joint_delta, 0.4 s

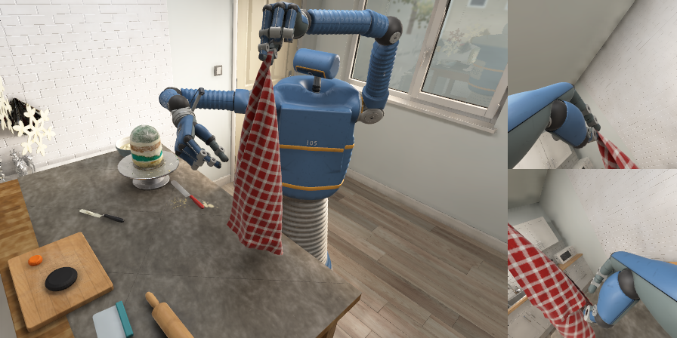R joints 148 90 47 115 103 37 -120, 652 -408 403, 27 81 -53, 95 -30 3, 19, tips 26 44 198, 35 106 200, 6 70 120, -18 65 107. L joints 155 -5 67 75 71 50 -96, 702 -255 785, 77 -15 -62, -58 22 -78, 0, tips 23 -64 198, 39 -80 200, 11 -72 102, -19 -69 90. Torso joints 327. Camera 1649 -243 960, -86 -3 -50, -6 100 5

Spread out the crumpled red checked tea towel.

R460483459506334416609499t500499501i500500500m499500499r500500500 L470616533611399336550500t506476491i497522490m500500500r500500500
